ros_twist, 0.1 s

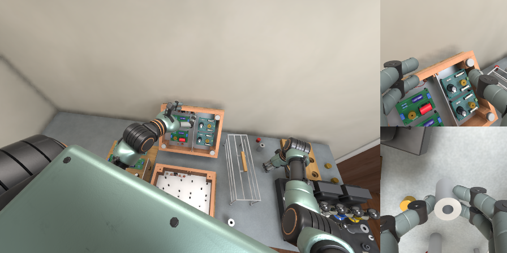R 553 -229 882, 0 0 -100, -61 79 0, 18, tips 0 -16 144, 12 19 146, -12 19 146. L 472 220 1192, 90 -20 -38, -25 -96 -10, 59, tips 0 39 146, 12 -37 147, -12 -37 147. Base. Camera 118 31 1681, 50 24 -83, 43 -90 0

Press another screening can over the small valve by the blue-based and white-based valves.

right_twist: {linear: {x: -0.082, y: -0.062, z: 0.172}, angular: {x: 0.08, y: 0.03, z: 0.00}}
right_gripper: {position: 0.003}
right_thumb: {thumb_x: 0.000, thumb_y: 0.000, thumb_z: 0.000}
right_index: {index_x: 0.000, index_y: 0.000, index_z: 0.000}
right_middle: {middle_x: 0.000, middle_y: 0.000, middle_z: 0.000}
left_twist: {linear: {x: -0.003, y: 0.000, z: 0.001}, angular: {x: 0.00, y: 0.00, z: 0.00}}
left_gripper: {position: 0.059}
left_thumb: {thumb_x: 0.000, thumb_y: 0.000, thumb_z: 0.000}
left_index: {index_x: 0.000, index_y: 0.000, index_z: 0.000}
left_middle: {middle_x: 0.000, middle_y: 0.000, middle_z: 0.000}
cmd_vel: {linear: {x: 0.000, y: 0.000}, angular: {z: 0.00}}
